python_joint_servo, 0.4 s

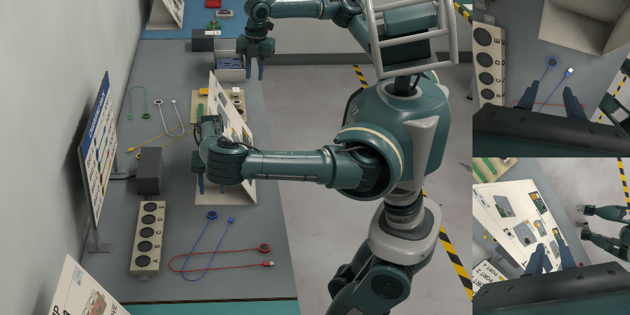R joints 122 29 -105 81 117 -95 129, 498 -141 1194, 1 1 -100, -98 -20 -1, 28. L joints 101 40 -111 99 97 -75 -3, 471 180 976, 0 0 -100, -87 -50 0, 48. Torso joints 445. Base. Camera -187 1297 1951, 38 -74 -56, -89 -46 0
right.servo_j([2.127, 0.498, -1.834, 1.417, 2.046, -1.653, 2.245])
right.gripper.move(0.028)
left.servo_j([1.763, 0.694, -1.945, 1.730, 1.686, -1.302, -0.059])
left.gripper.move(0.048)
torso.move(0.445)
base.move(0.000, 0.000, 0.000)

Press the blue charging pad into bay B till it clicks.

right.servo_j([2.128, 0.498, -1.833, 1.416, 2.046, -1.654, 2.244])
left.servo_j([1.744, 0.697, -1.944, 1.731, 1.666, -1.274, -0.056])
